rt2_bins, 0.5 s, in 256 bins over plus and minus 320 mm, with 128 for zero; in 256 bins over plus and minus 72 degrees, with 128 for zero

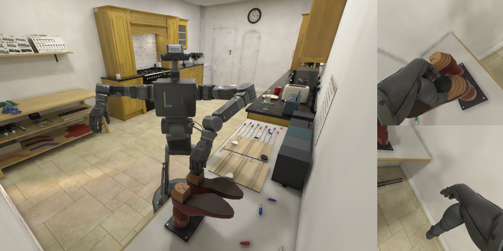R 298 -399 326, 0 0 -100, 100 1 0, 96, tips 15 -12 123, 21 106 124, 4 106 125, -13 107 122, -28 104 102. L 571 150 252, 2 1 -100, -85 52 -1, 26, tips 14 -19 124, 14 -74 125, 6 -45 63, -10 -43 56, -22 -42 51. Base. Camera 1195 141 778, -90 -4 -44, -4 100 0

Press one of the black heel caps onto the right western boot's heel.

0 128 128 128 128 128 128 0 128 128 128 128 128 128 128 128 128 128 128 128 128 128 128 128 128 126 128 128 128 225 128 128 128 128 128 128 128 128 128 128 128 128 128 128 128 128 128 128
